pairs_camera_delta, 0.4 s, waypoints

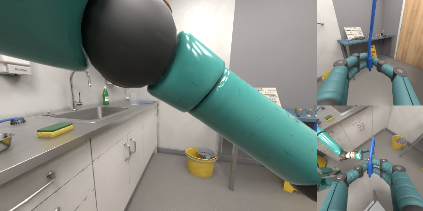R 499 -166 97, -42 63 66, 80 -8 59, 6, tips 0 -12 144, 12 11 146, -12 12 146. L 411 83 284, 80 -5 59, 59 20 -78, 7, tips 0 12 144, 12 -12 146, -12 -13 146. Base. Camera 240, 0 -99 -14

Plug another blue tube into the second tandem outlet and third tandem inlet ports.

R: position x=-1 y=-1 z=-3 rotation rx=+0.2 ry=+0.0 rz=+0.0 grip=-6 thumb thumb_x=+0 thumb_y=+25 thumb_z=-14 index index_x=+0 index_y=-20 index_z=-10 middle middle_x=+0 middle_y=-22 middle_z=-10 | L: position x=-1 y=-1 z=-3 rotation rx=+0.1 ry=+0.0 rz=-0.1 grip=-7 thumb thumb_x=+0 thumb_y=-26 thumb_z=-15 index index_x=+0 index_y=+21 index_z=-10 middle middle_x=+0 middle_y=+21 middle_z=-10 | base forward=-47 left=+2 turn_left=+1.4
